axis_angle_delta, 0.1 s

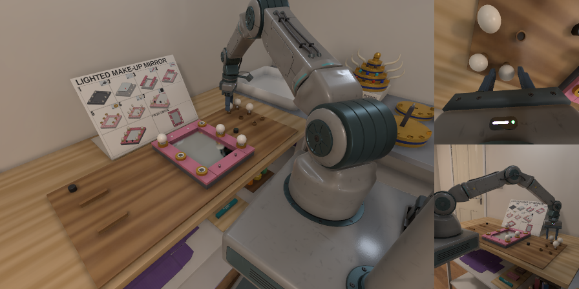R 600 -376 50, 0 1 -100, -40 92 0, 48. Base. Camera 19 410 534, 52 -62 -59, -77 -64 0

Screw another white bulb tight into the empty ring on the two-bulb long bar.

position: -0.1 -0.1 0.0; gripper: 3.1
